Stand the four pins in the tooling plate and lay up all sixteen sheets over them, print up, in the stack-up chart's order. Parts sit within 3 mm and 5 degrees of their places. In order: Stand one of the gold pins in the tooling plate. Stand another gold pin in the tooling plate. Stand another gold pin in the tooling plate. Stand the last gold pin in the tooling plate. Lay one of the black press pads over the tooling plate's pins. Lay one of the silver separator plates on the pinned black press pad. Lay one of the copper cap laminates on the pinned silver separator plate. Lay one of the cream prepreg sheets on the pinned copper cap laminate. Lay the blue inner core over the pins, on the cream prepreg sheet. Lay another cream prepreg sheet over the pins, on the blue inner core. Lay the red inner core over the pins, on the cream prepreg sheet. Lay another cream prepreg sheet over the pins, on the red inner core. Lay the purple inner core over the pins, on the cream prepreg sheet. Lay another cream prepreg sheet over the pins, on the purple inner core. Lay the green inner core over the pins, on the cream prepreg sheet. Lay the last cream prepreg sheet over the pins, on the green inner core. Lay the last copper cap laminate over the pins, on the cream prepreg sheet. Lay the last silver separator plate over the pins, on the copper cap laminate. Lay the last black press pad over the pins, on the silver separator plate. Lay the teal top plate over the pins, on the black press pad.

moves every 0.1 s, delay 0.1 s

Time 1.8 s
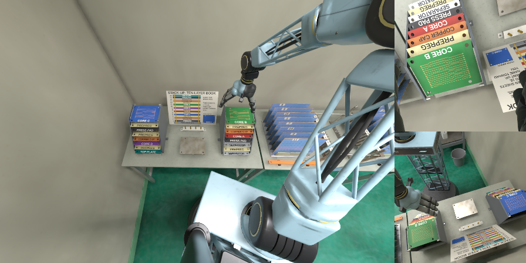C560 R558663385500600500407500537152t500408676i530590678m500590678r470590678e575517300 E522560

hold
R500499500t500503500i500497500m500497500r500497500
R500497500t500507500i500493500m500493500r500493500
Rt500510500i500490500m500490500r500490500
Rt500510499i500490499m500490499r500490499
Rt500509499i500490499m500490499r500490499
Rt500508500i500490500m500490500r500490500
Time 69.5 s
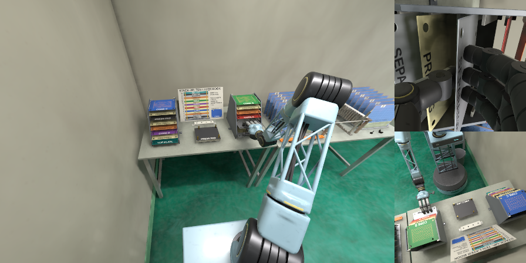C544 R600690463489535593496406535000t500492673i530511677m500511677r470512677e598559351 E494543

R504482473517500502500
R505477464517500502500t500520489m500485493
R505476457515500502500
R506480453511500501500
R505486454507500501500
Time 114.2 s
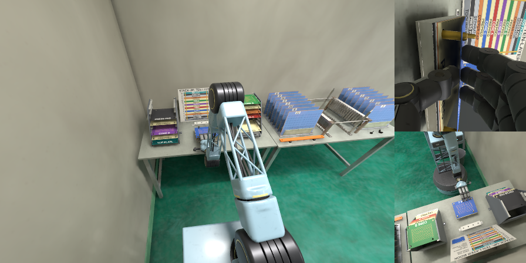C544 R513704447488522597497403522000t500489675i530509678m500509678r470509678e527573372 E494543

hold
R500498500t500500499i500500499m500501499r500501499
R500499499t500500499i500501499
R500499496499500500500t500496499i500505499m500505499r500505500
R501499493498501500500t500494500i500508500m500506500
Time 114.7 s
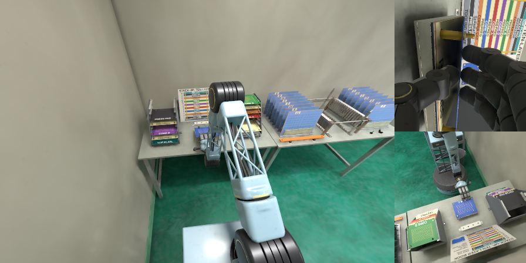C544 R513704447488523597496403523000t500487675i530511678m500510678r470510677e527573371 E494543

R501498491497501500500t500492501i500506501r500505501
R501499488t500493501m500503501
R502497484499500500500t500495501
R501494481t500498501
R494490482t500502500
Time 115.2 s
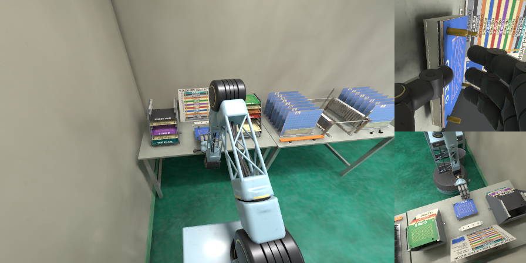C544 R514702440488526596497403526015t500478676i530517679m500516678r470516678e527569369 E494543

R484486486t500503500
R469483494501500500500i500499500
R457480500
R451480504501500500500
R449480505
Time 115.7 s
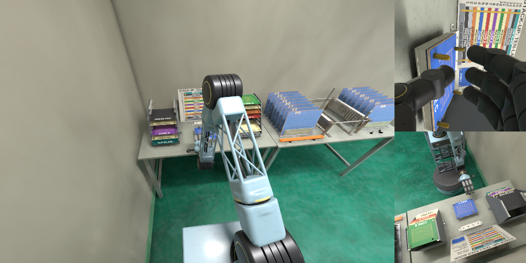C544 R500695436488525596497403525012t500481676i530517678m500516678r470516678e521563364 E494543

R449481505r500501500
R448481505499500500500
R448481505
R448482505498500500500
R448483505497500500500
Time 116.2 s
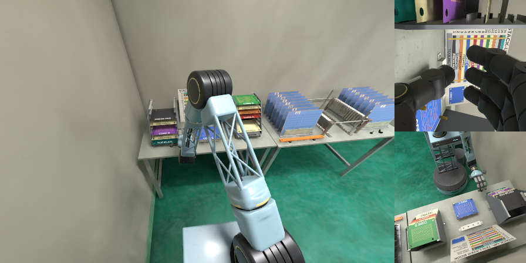C544 R473685439488526596497403525012t500481676i530516678m500516678r470516678e509556355 E494543

R448483505497500500500e485492485
R448484506496500500500e486494487
R448485506496500500500e485495487
R449487507495500499500e485497489
R452492508493500499500
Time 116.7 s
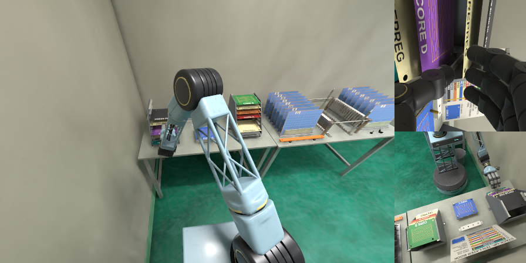C544 R443676442489533594496405532012t500481676i530516678m500516678r470517678e499552347 E494543

R458496510492500499500
R465499511492499499500
R475501508494499499500
R484500506496500500500
R492500503497500500500
